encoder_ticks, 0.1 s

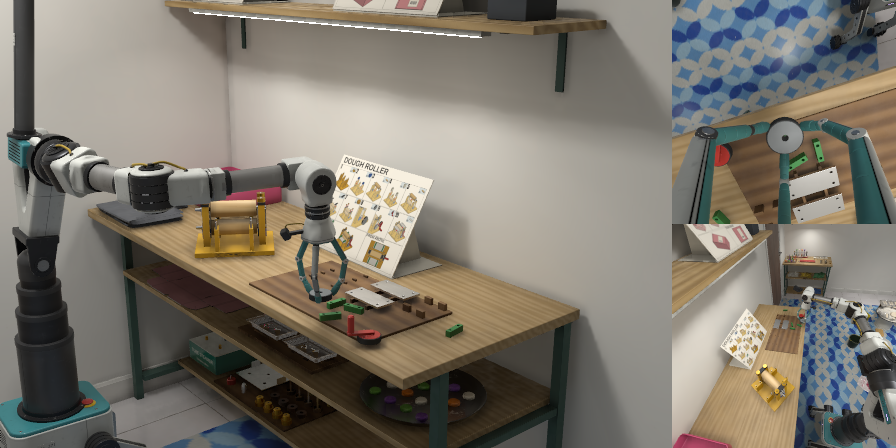R joints 119 84 -112 72 95 -88 -58, 465 -747 885, 7 6 -100, 70 71 9, 50, tips 0 -30 198, 28 17 199, -27 16 199. Torso joints 272. Base. Camera -629 -2363 1663, 55 78 -29, 82 -58 -1
3404,3008,773,2871,3134,1042,1391,50,0,-30,198,28,17,199,-27,16,199,272,0,0,2048

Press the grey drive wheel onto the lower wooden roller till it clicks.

3402,3005,771,2863,3137,1044,1386,35,0,-5,190,-7,-5,185,7,-5,185,272,-18,59,2042
